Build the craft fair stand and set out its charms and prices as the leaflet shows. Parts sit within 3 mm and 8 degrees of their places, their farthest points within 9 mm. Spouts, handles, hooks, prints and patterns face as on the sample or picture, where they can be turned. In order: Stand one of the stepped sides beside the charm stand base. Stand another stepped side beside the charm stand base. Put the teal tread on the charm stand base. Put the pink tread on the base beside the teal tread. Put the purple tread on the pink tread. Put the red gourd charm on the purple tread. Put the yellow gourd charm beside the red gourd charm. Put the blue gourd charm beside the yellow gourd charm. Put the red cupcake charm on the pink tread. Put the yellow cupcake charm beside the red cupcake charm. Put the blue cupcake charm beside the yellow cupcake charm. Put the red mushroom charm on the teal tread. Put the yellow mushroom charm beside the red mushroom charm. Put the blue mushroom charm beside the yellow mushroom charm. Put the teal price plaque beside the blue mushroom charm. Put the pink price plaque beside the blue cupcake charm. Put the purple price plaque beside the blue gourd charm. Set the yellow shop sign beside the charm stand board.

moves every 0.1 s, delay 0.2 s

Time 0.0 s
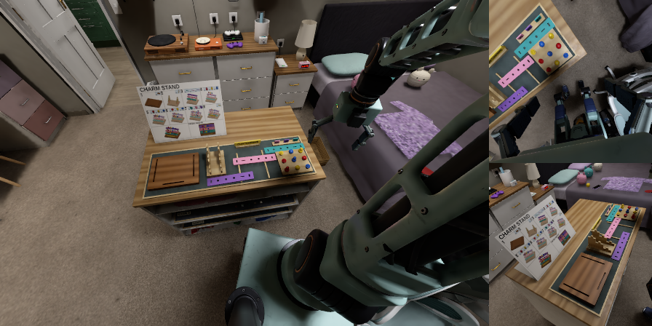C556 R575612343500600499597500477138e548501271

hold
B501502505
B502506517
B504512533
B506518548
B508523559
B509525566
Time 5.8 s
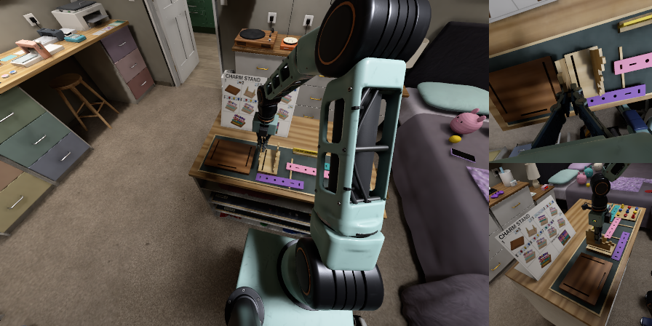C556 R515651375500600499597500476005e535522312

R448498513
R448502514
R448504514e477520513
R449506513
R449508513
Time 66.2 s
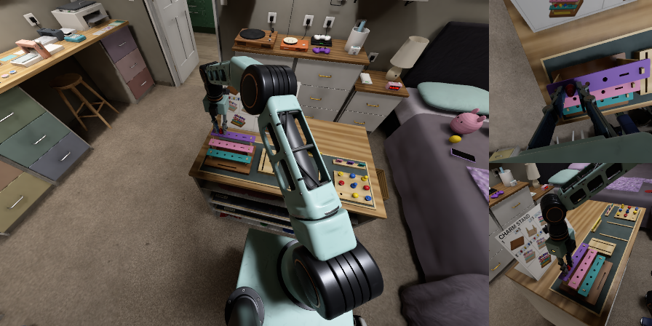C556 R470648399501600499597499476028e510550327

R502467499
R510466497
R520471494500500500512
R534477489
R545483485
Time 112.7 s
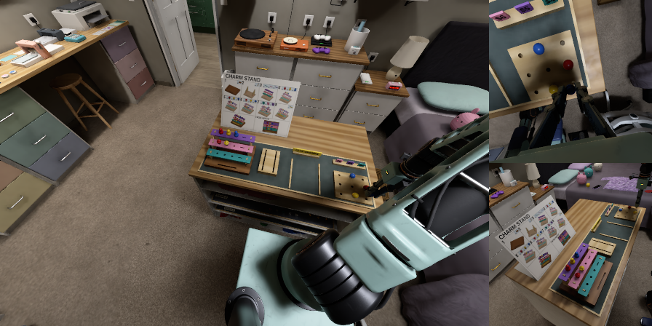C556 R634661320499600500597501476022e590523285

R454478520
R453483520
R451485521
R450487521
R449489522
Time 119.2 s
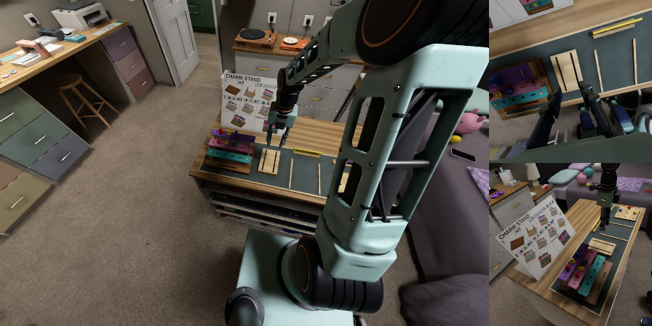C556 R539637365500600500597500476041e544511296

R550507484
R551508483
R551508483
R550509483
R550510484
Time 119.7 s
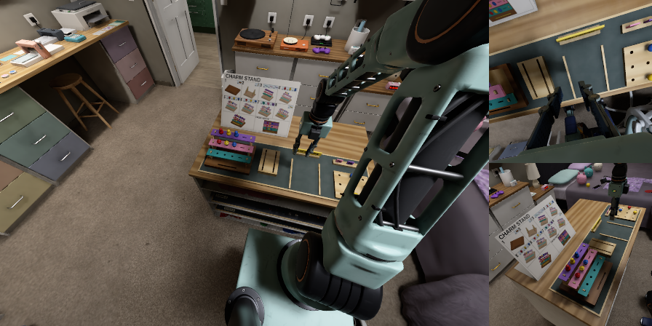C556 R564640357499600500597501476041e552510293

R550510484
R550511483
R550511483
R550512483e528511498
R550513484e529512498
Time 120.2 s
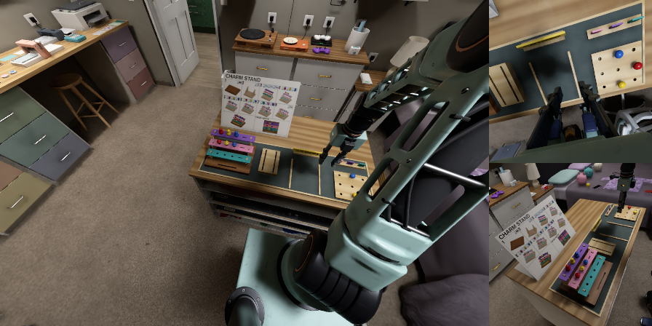C556 R594646347499600500597501476041e567514292

R549514484499500499500e528514499
R548515484e528516499
R548517484e528517499
R547519484
R543520485
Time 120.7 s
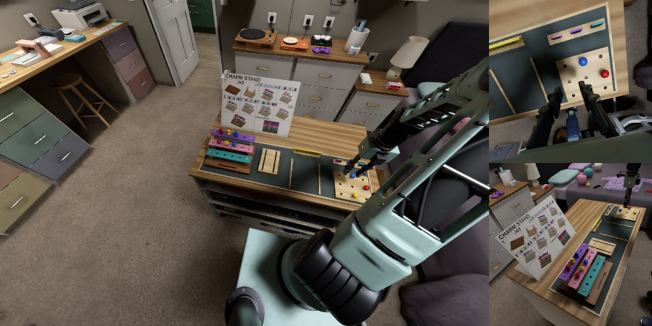C556 R618653339499600499597501476041e581520291

R534521488
R525522492
R513520496
R504517499
R501513500
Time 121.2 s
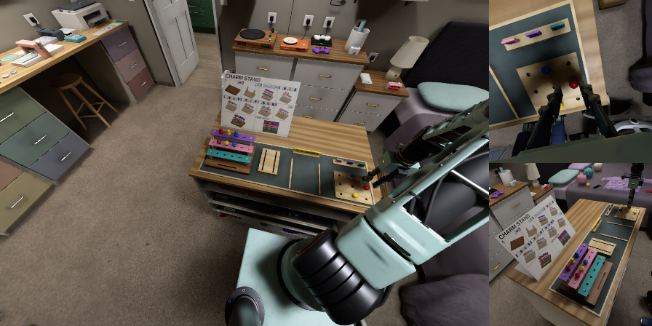C556 R639665331499600499597501476041e595531291

R500509500
hold
R499501500
hold
R500500500
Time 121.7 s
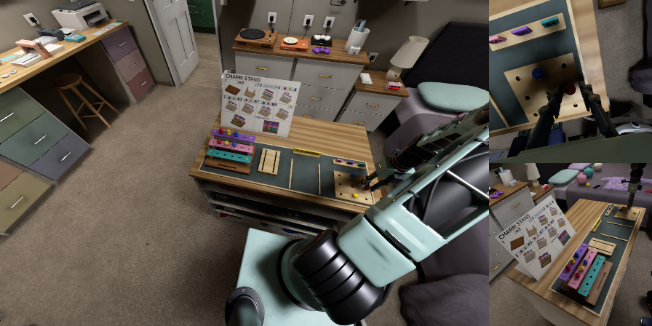C556 R640671331499600499597500476041e597535293

R500500500500500500460
hold
hold
hold
hold
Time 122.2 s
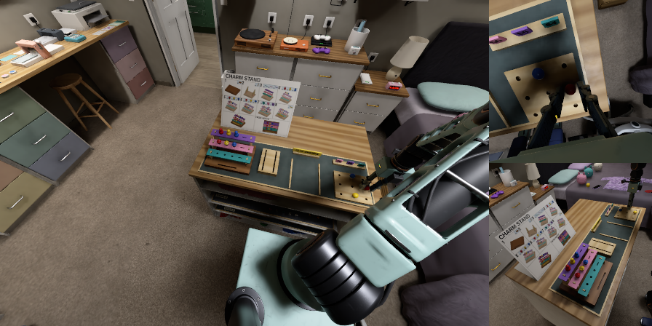C556 R640671331500600499597500476028e597535293

hold
R500499500
R500494500
R499487500
R494476502
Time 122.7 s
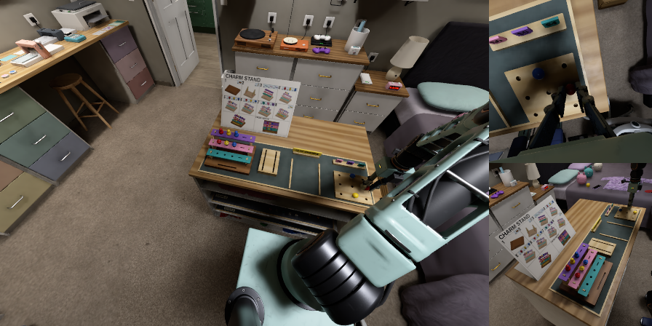C556 R640670331500600499597500476024e597534292

R487468504
R473465507
R461469509
R454475511
R452480513
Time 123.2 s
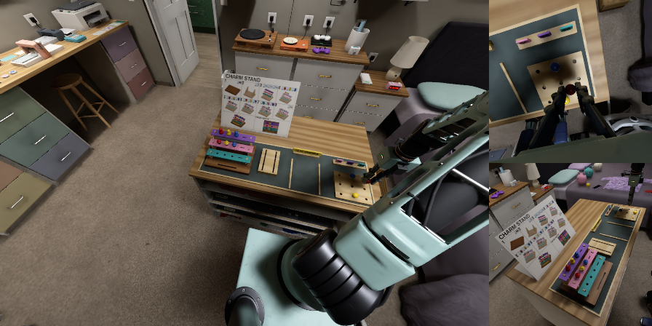C556 R629654334500600500597500476024e585522289

R450485513
R449487513
R449489514
R450491514
R449493513
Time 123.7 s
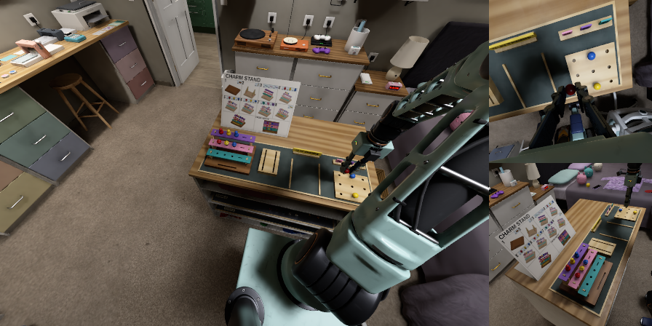C556 R602645341500600499597499476024e569513289

R448494513
R449496513
R448496514
R448497514
R447497514
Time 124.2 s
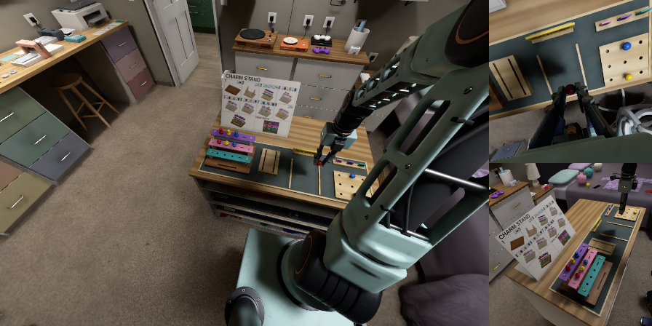C556 R574642348501600499597499476024e556509290

R448498513
R449499513
R448500514
R447501514
R448502513
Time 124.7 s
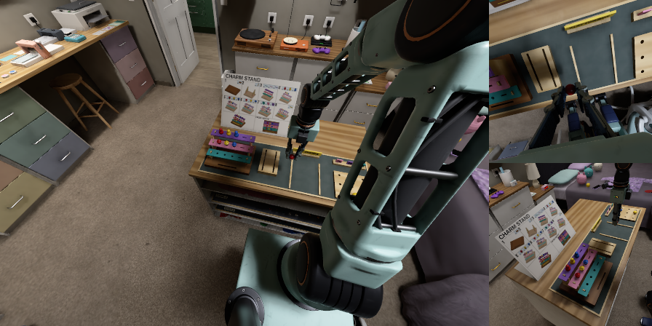C556 R545642356501600499597499476024e545509294

R448502513
R448502514
R448503513
R449504513
R448505513
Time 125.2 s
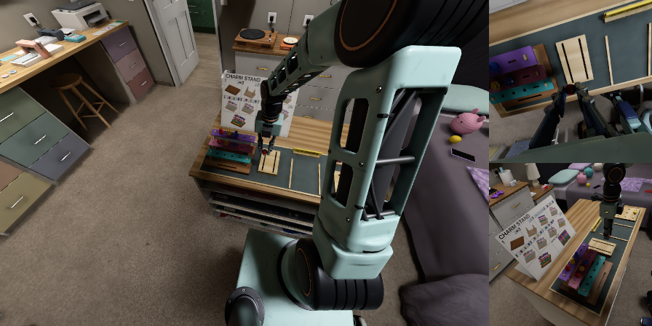C556 R516643363501600499597499476024e534514301

R448506514
R449506513
R449507513
R448509513
R451512513
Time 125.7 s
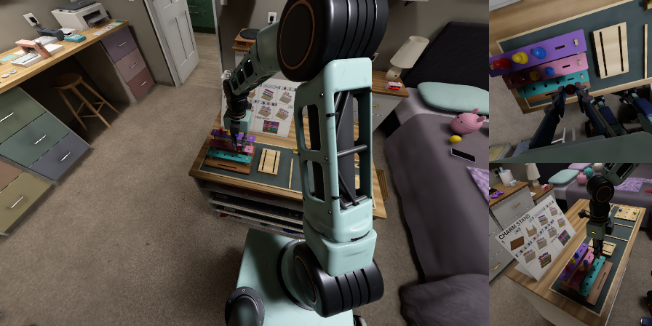C556 R490646370501600499597498476024e523520308

R455514512e479524515
R464516509
R474517507
R486514503
R496510501
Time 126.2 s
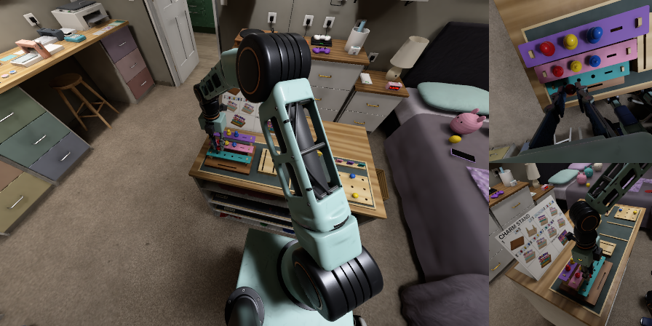C556 R467653376501600499597498476024e509534317

R501505500
hold
R500500500
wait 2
R500502500
R500503500
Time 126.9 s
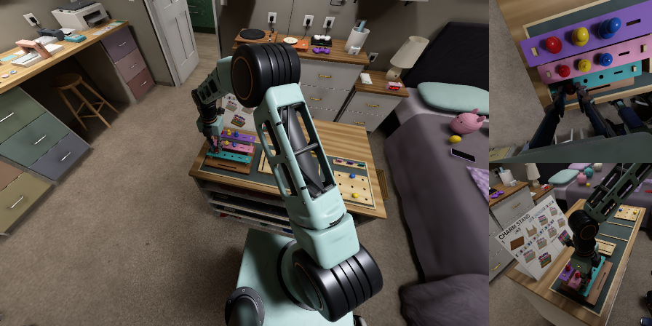C556 R464657377501600499597499476024e507538319

R499504500
R500505500
R500507500
R500509500
R500506500
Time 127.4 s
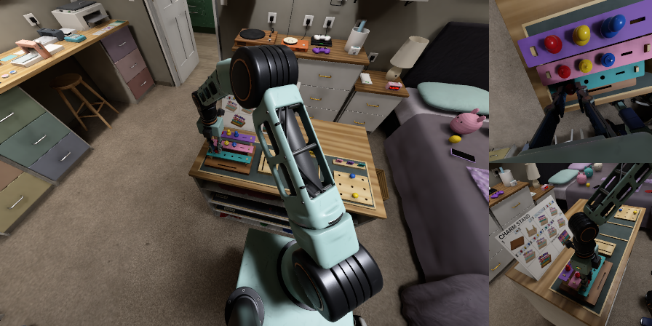C556 R464659377501600499597499476024e506538319

R500502500
hold
hold
R500501500500500500510
R500501500500500500506
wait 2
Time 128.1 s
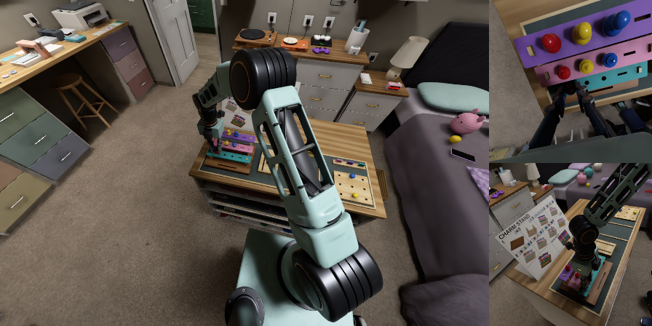C556 R464661377501600499597499476025e506540320

hold
hold
R500494500
R500486500
R501477500
R505471498500500500510
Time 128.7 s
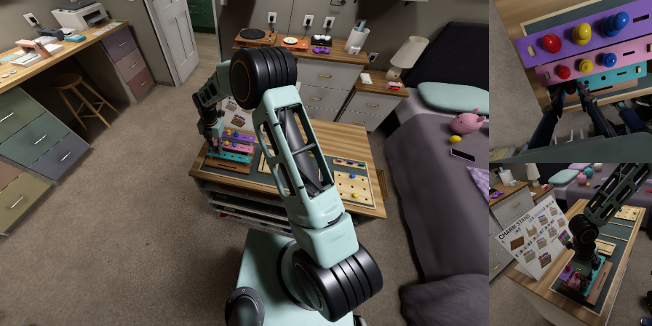C556 R464658377501600499597499476030e506538319

R516470494
R529475490
R541482486
R549487484
R551492483
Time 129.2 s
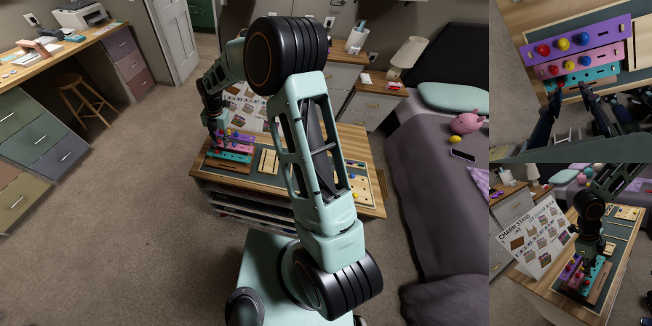C556 R476645373500600500597499476040e515525311

R551495483
R552498482
R552499482
R552500483
R552501483
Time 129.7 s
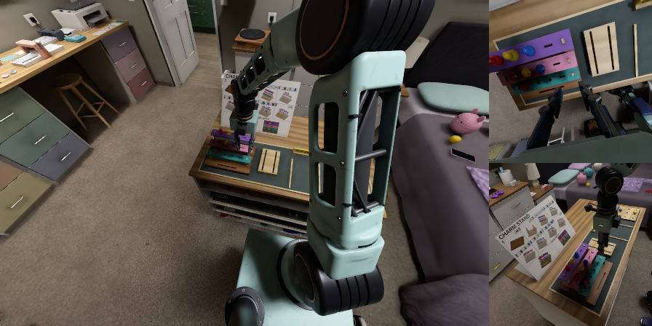C556 R502642364500600500597500476040e527516303

R552503483
R552503482
R551504483
R551504483
R552505482
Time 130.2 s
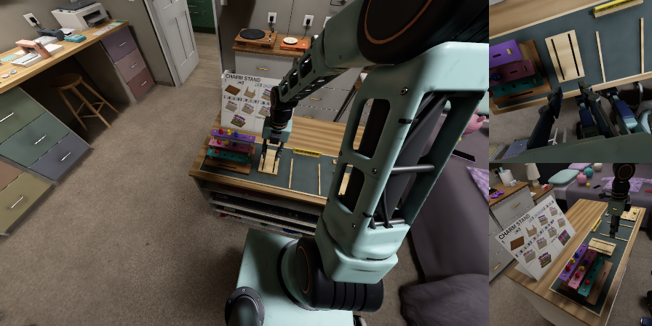C556 R533643353500600500597500476040e541509294

R552506482
R552507483
R552507483
R551507482
R551508482
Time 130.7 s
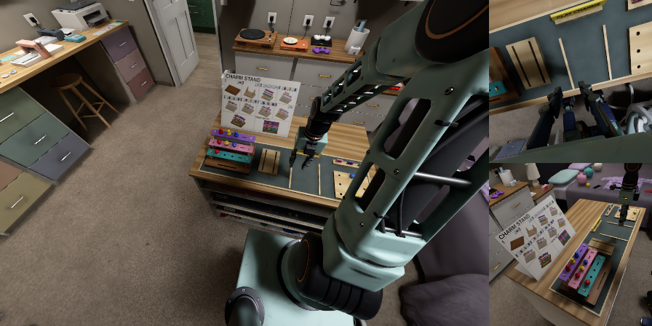C556 R562647343499600499597500476040e552508289

R551509483
R551510483
R551510483
R551511482
R551513483
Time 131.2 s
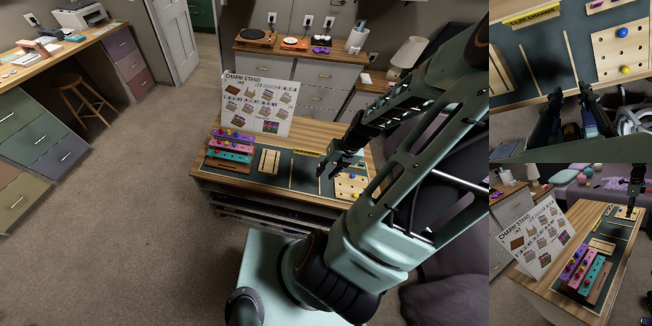C556 R590652333499600499597501476040e565511288

R550514483
R548516484
R546518484
R537520487e528518498
R526520491
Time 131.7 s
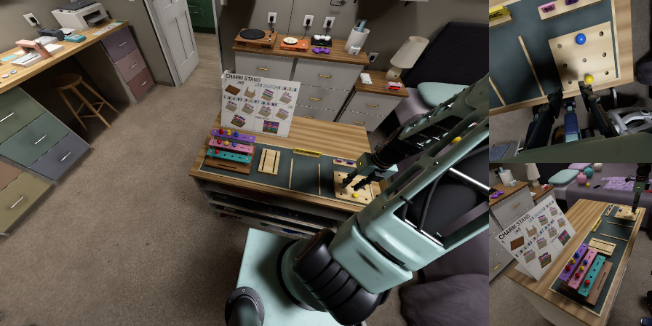C556 R614659325499600499597501476040e579517287

R514519495
R505517499
R500513501
R499509500
R500505500
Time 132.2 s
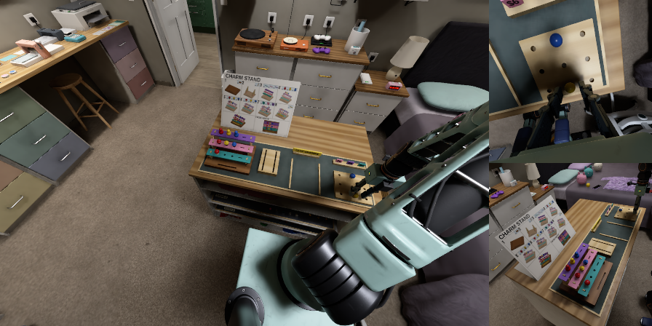C556 R624670322499600499597501476040e590525289

R500502500
hold
hold
R500500500500500500460
hold
hold
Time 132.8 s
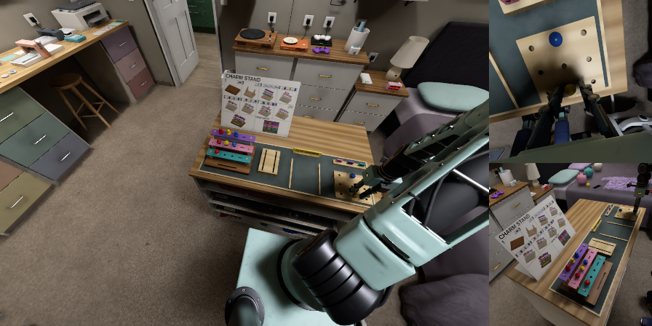C556 R624671322500600500597500476040e591526289

hold
hold
hold
R500498500
R500493500
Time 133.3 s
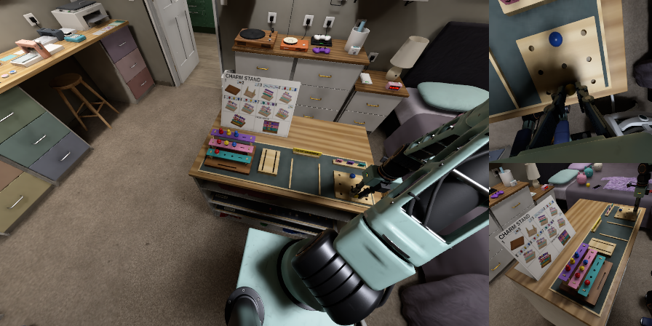C556 R624671322500600500597500476024e591526289

R499487500
R494476502
R487467505
R474465509
R462469513
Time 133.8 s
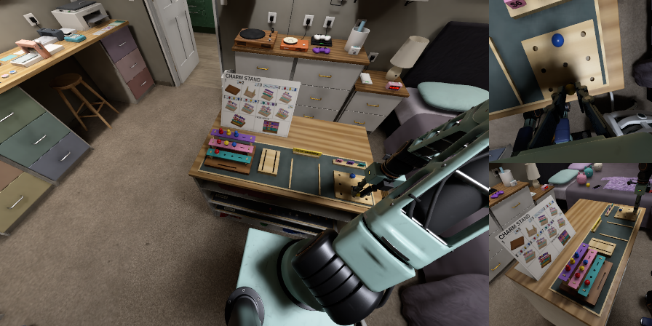C556 R622663322500600500597500476024e584520286

R455475516
R452481516
R451486517
R450489518
R450491518
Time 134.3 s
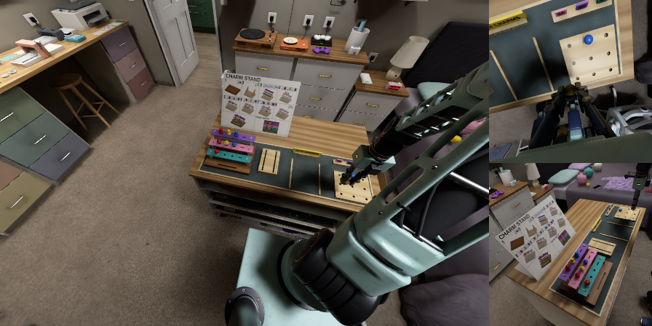C556 R600649330500600499597499476024e567510284

R449493518
R450495518
R449496518
R449498518
R449499518
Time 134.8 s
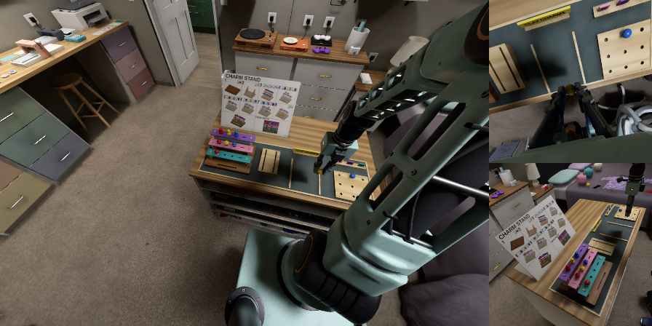C556 R575645339501600499597499476024e556507286

R449499518
R448500518
R449501518
R449502518
R449502518
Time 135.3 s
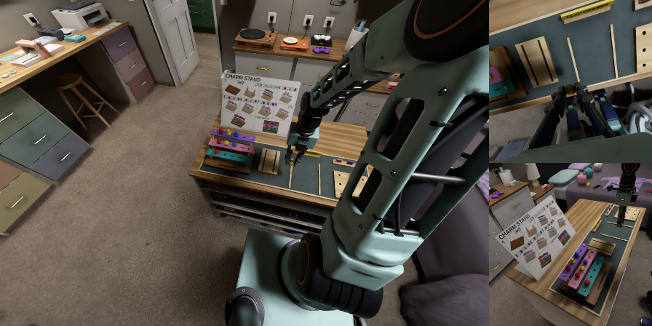C556 R544644350501600499597499476024e544509293

R449503518
R449504518
R449505517
R450505517
R450506518
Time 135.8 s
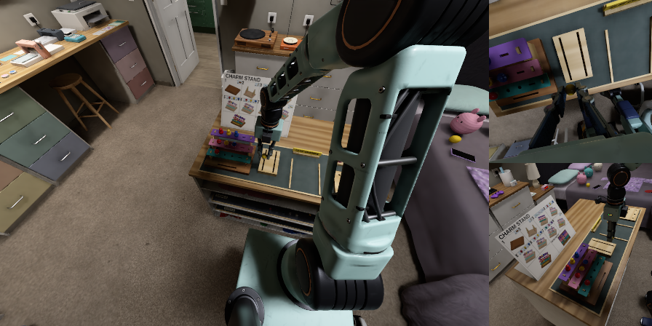C556 R519645359501600499597499476024e535513300

R449507518e480517518
R450508517
R453510516
R456511515
R465512512
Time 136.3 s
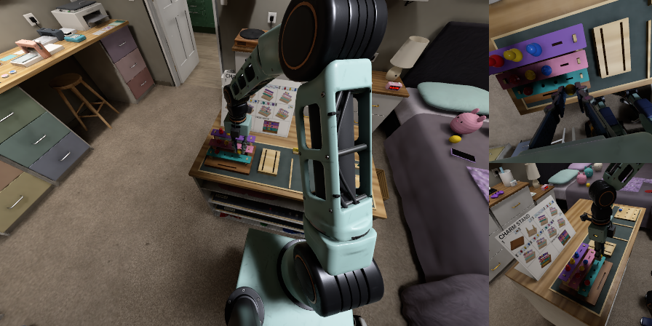C556 R491649369501600499597499476024e522522310

R476512509
R488511505
R496509502
R500505500
hold
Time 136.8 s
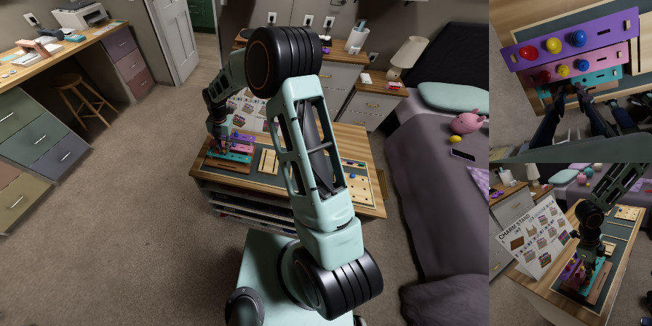C556 R474656375501600499597499476024e512533317

R500500500
hold
R500499500
R500495500499500501500
R500491500496500501500
R500490501493500501500
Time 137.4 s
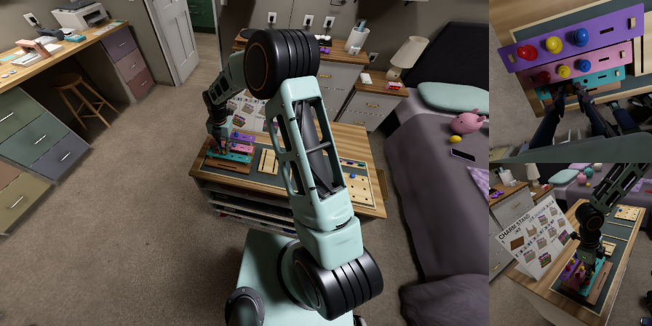C556 R474656374500600499597500476024e513533317

R500492501491500501500
R500501501490500501500
R500509501489500501500
R501512501493500501500
R500509501497500501500
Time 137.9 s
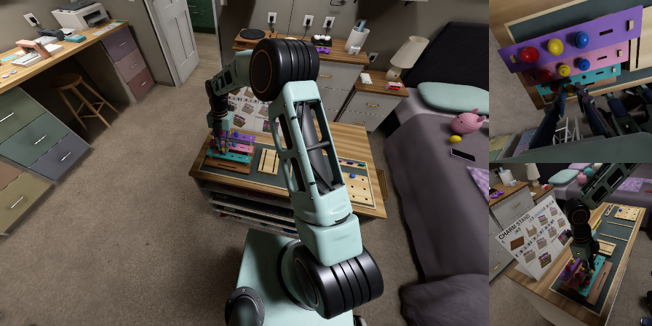C556 R474654375499599484597498476024e514537322

R500504499
hold
hold
hold
R500501501
R499503501501500499500
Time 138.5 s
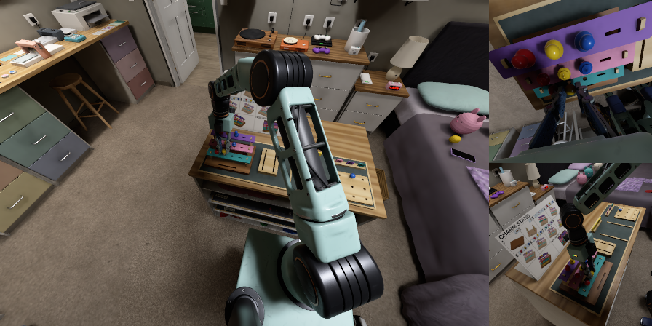C556 R474657375498598479597497477024e515543325

R499505500
R500505500
R501507500
R501510500
hold
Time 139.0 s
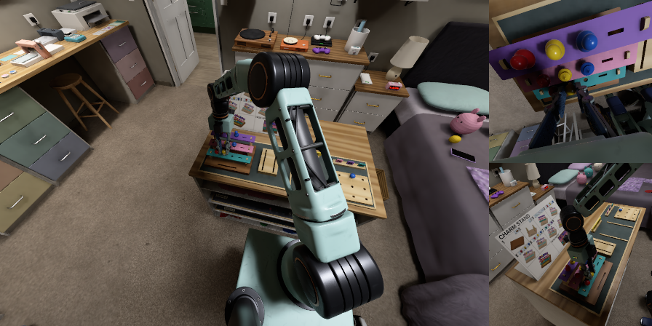C556 R474659376498598480597497477024e514544326

R500510499
hold
hold
R500505498
R500501498
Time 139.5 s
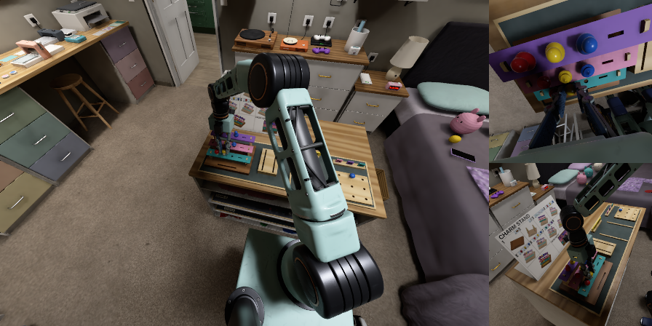C556 R474659376498598481597497476024e514544326

R500498498
R500495498
hold
hold
R500500500
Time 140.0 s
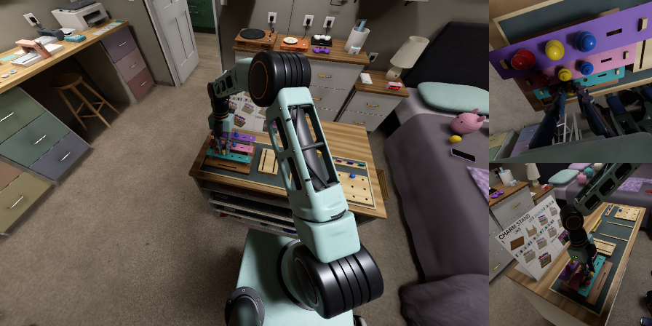C556 R474657375498598480597497477024e514543325

hold
R500499500
R500495500501500500500
R500491500504500500500
R500489499508500499500
R500490498511500498500
R499498498511500497500
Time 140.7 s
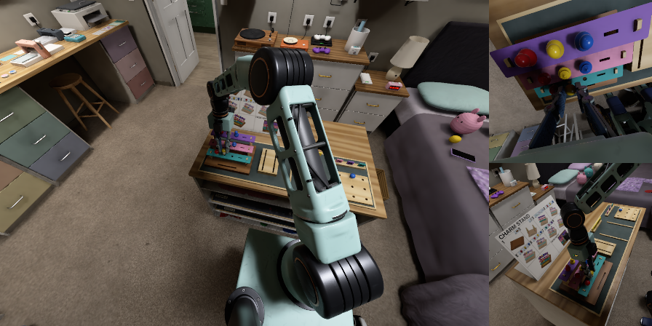C556 R474655375498599484597498476024e514538321

R499506498510500498500
R500510499507500499500
R500508500
R500505500
hold
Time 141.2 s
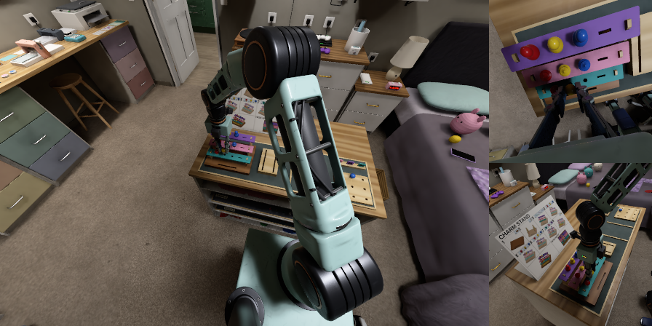C556 R474656374502600501597499476024e511532316

hold
R500501500501500499500
R500503500
R500504499
R500505499
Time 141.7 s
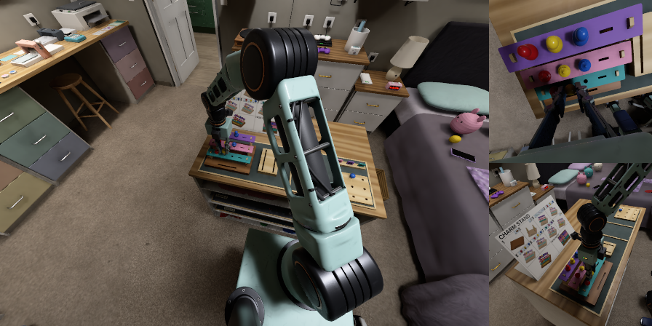C556 R474657374502600502597498476024e510532316

R500504500
R500503500
hold
hold
R500501500
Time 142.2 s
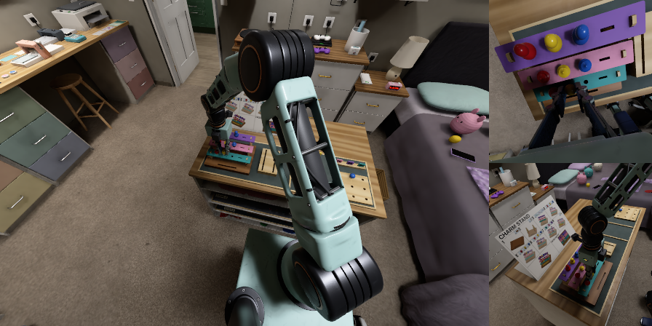C556 R474659374503600502597498476024e510533316

R500498500
R500497500
R500496500
R500497500
hold
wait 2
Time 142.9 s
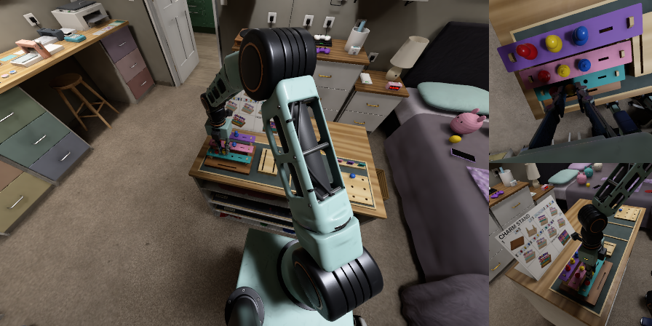C556 R474657374503600502597498476024e510532316

R499502501499500501500
R499503501498500502500
R500505501499500502500
R500505501
R500504500
R500504500
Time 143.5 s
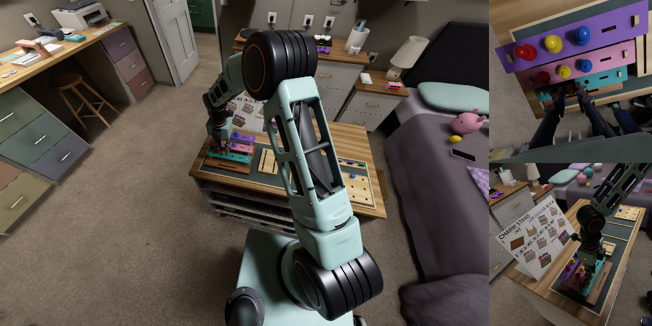C556 R474659375500600501597500476024e511533317

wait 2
R500502500
R500500500
R500498500
R500497500
hold
R500499500
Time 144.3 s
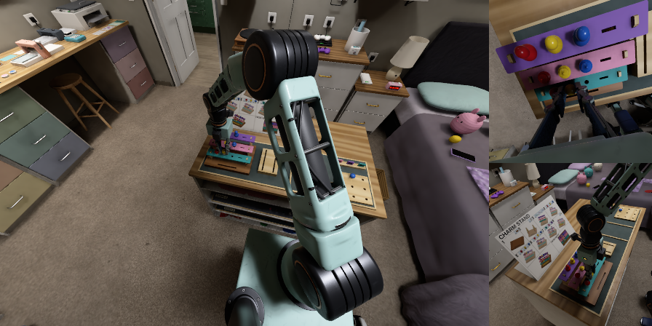C556 R474658375500600501597500476024e512533317

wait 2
R500502500501500500500
R500505501
R500506500501500500500
R500505500
R500507500
